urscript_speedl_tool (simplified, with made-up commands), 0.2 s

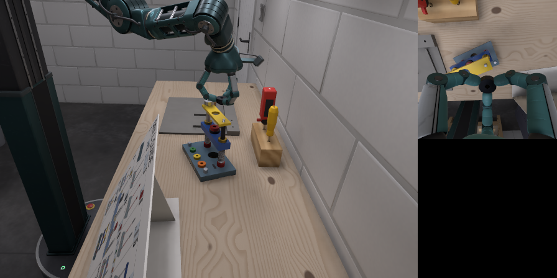R 47 306 731, 0 100 0, -54 0 -84, 26, tips 0 -22 136, 19 11 136, -18 10 136. Base. Camera 547, 2 51 86, 100 -4 0

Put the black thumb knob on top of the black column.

speedl(in_tool([0.001, 0.000, 0.005, 0.00, 0.00, 0.00]), a=5)
rq_move(235)
set_thumb([0.000, 0.000, 0.000])
set_index([0.000, 0.000, 0.000])
set_middle([0.000, 0.000, 0.000])
set_base([0.000, 0.000, 0.00])
